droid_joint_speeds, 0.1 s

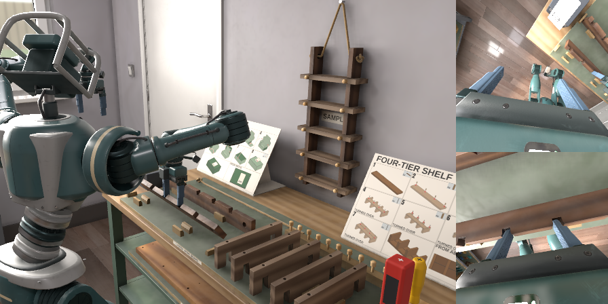R joints 108 44 -115 123 -83 73 99, 359 -155 97, -3 1 -100, -40 -92 0, 83. L joints 148 46 -124 98 -52 97 -138, 408 254 356, 0 0 -100, 0 -100 0, 110. Torso joints 351. Base. Camera -692 -939 643, 84 46 -28, 48 -88 0

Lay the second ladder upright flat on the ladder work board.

[-0.13, 0.08, 0.11, -0.27, 0.51, 0.09, -0.41, 0.34, 0.00, 0.00, 0.00, 0.00, 0.00, 0.00, 0.00, 0.00, 0.001, 0.000, 0.000, 0.00]
